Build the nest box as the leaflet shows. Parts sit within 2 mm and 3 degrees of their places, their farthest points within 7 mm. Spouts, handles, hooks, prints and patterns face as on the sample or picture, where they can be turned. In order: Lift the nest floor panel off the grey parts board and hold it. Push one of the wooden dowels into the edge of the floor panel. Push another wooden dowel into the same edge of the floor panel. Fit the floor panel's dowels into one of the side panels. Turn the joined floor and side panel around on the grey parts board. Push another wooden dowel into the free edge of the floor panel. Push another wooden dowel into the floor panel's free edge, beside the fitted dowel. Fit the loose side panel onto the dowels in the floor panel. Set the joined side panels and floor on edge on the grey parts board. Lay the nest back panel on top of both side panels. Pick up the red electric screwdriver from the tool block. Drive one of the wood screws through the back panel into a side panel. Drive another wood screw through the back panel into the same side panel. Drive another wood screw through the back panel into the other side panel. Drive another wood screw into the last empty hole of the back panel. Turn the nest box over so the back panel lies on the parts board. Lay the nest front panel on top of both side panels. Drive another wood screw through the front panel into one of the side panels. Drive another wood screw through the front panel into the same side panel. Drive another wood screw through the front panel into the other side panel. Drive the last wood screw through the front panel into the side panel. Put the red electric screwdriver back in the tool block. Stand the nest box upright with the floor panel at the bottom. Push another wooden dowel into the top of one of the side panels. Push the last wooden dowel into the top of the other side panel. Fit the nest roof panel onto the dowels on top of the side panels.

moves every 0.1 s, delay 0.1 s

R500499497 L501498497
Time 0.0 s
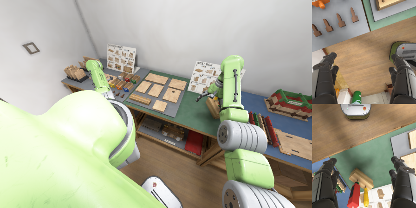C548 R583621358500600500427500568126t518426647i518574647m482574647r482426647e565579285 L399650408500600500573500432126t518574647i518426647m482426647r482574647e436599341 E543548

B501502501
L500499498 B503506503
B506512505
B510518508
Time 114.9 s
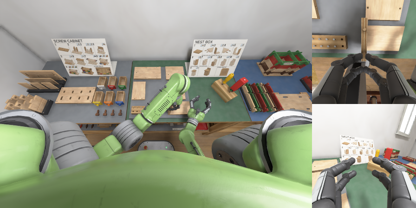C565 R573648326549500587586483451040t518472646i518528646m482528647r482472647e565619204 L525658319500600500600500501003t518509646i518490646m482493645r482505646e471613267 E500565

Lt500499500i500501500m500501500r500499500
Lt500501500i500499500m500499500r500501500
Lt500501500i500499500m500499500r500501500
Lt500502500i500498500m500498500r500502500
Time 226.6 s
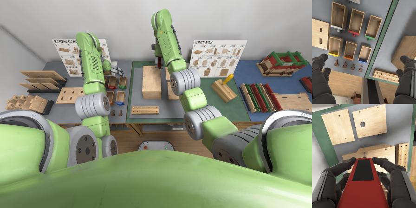C565 R507633388501600501485502401034t519476646i518526645m482527646r482477645e529587316 L422643365500600500596500527126t519589637i518411637m482411637r482589637e440594291 E500565

hold
hold
hold
hold
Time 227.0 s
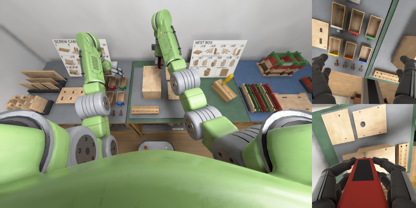C565 R507633388501600501485502401034t519476646i518526645m482527646r482477645e529588316 L422643365500600500596500527126t519589637i518411637m482411637r482589637e440594291 E500565

R502513498
hold
hold
hold
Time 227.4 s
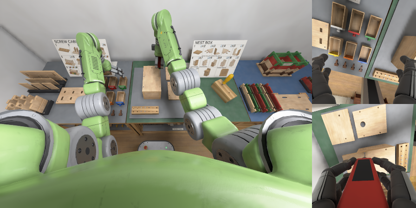C565 R507633388501600501485501401034t519476646i518526645m482527646r482477645e529588316 L422643365500600500596500527126t519589637i518411637m482411637r482589637e440594291 E500565

hold
R502513498
hold
R502514498
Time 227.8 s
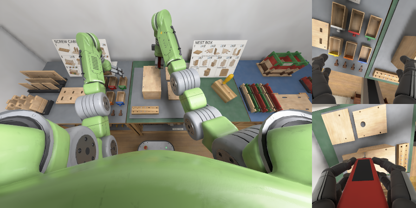C565 R507633388501600501486502401034t519475646i518526645m482527646r482477645e529588316 L422643365500600500596500527126t519589637i518411637m482411637r482589637e440594291 E500565

hold
hold
hold
hold
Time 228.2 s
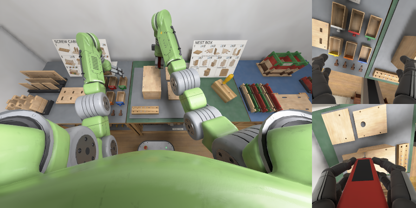C565 R507633388501600502486502401034t519476646i518526645m482527646r482477645e529588316 L422643365500600501596500527126t519589637i518411637m482411637r482589637e440594292 E500565

hold
R502512498
R502510498
R502507498
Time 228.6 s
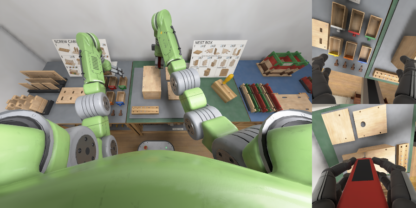C565 R507633388501600501486501401034t519476646i518526645m482527646r482477645e529588316 L422643365500600500596500527126t519589637i518411637m482411637r482589637e440594291 E500565

R502502497
R501496497
R500489495
R498485488
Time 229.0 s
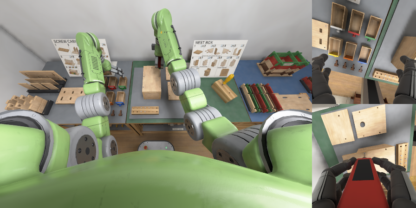C565 R507632386501600501485501401034t519475646i518526645m482526646r482476645e529587314 L422643364500600500596500527126t519589637i518411637m482411637r482589637e440594290 E500565

R495484479
R491488468
R487492459499501500500
R485496454
